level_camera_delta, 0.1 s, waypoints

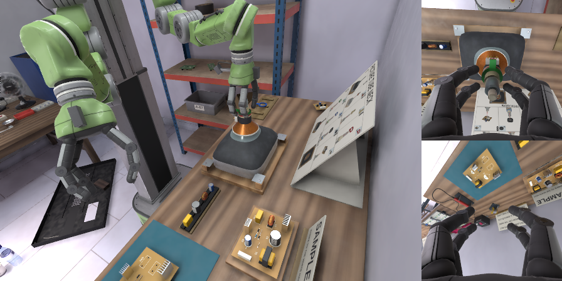R -219 268 271, 21 85 -49, 92 0 39, 60, tips 18 -38 147, 18 38 147, -18 38 147, -18 -38 147. L 64 343 620, 0 100 1, 51 0 86, 45, tips 18 30 147, 18 -30 147, -18 -30 146, -18 30 147. Base. Camera 557, -8 59 80, 99 13 0

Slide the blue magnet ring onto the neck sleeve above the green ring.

R500499500500500500499t500500500i500500500m500500500r500500500 L500496500500499500501t500502500i500497500m500497500r500502500 B500500500
